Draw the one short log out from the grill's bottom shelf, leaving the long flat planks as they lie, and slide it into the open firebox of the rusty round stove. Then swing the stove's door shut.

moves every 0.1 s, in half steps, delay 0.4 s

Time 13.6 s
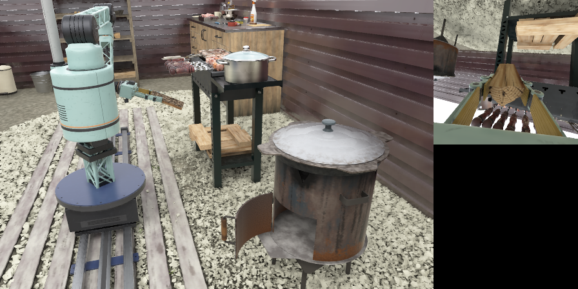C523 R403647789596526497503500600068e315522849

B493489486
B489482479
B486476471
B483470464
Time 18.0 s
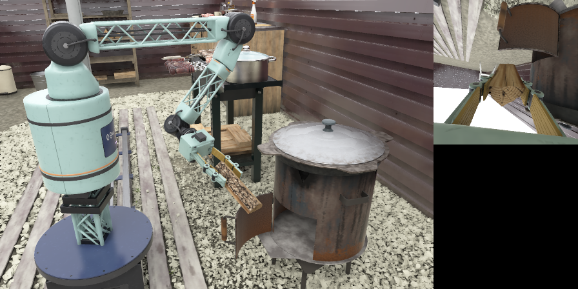C523 R507653532563533429575500567068e518530621

R538512421502492501500
R538512423504492502500
R536514422504490502500
R536514422504486502500
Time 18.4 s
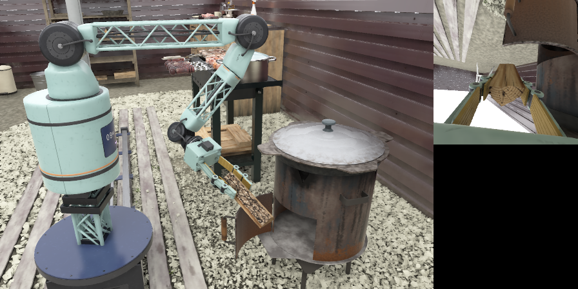C523 R515656516565535432572501569068e528531588

R535514423502484501500
R532514429502482501500
R529516434504480502500
R528516438504478502500
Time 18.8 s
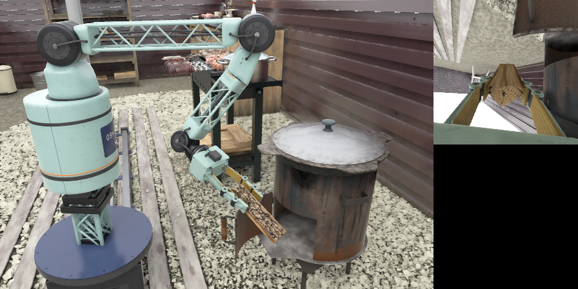C523 R523659500568538437568501573068e530528554

R524516445502474501500
R520518452502470501500
R515518463503464499500
R506516476503460499500
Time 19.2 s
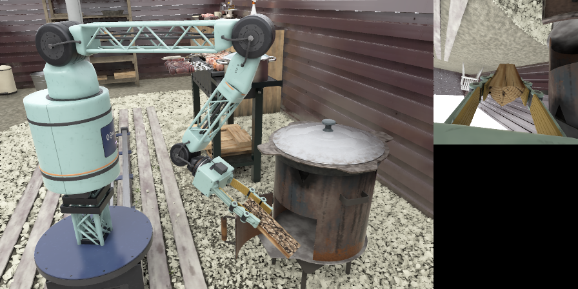C523 R530663485574540446559501581068e526527520

R498514490503458499500
R493514501501458498500
R488514510501458498500
R488512514501456498500
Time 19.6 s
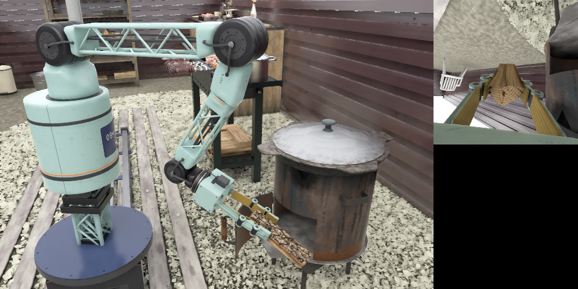C523 R534667477583541463541501591068e514527488

R487512516501456498500
R486512515501458498500
R486512515500458500500
R486512515500460500500
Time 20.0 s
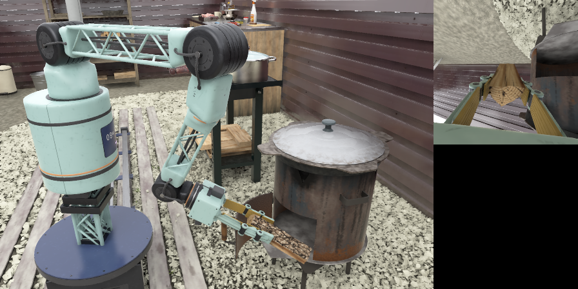C523 R533671478590541488513500599068e498529460

R488508510500470500500
R495502502500486500500
hold
R500498500
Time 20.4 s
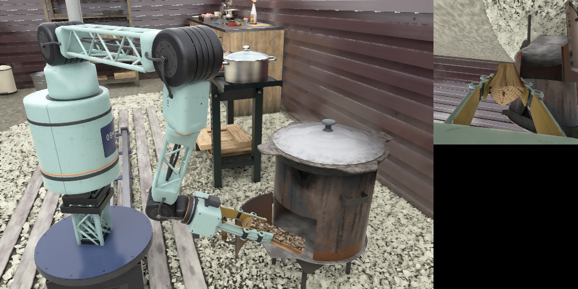C523 R531674482590540515483500599068e482529443

hold
hold
R497542501501484498500
R495584502502468496500
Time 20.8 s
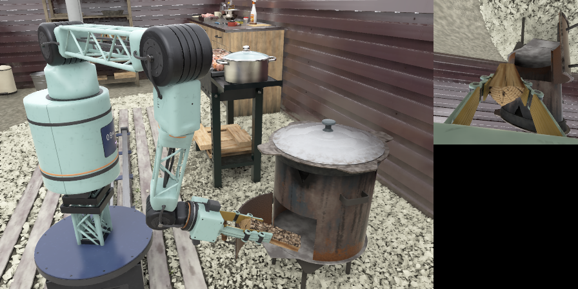C523 R529675482588540524474500596068e477527437

R497602505504460493500
R502594510502462492500
R518584523502466492500
R531570536505470489500
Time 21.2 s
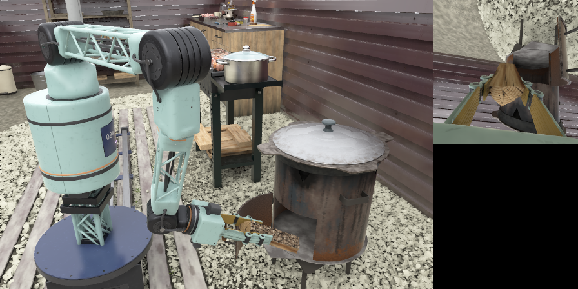C523 R529680483586540531466500594068e476529437

R546558551509474487500
R556548562510476485490
R564536571509482487500
R569524576505490489500
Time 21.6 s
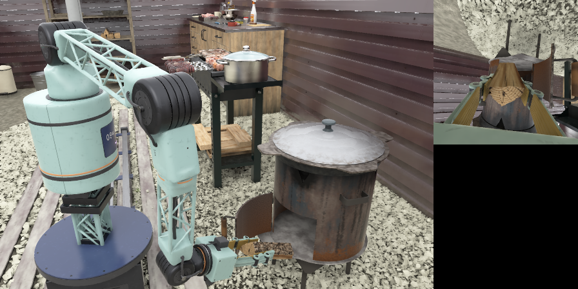C523 R532699487575531558439499579068e470552433

R570514579503498495500
R570506579
R570504579500504500500
R568502578
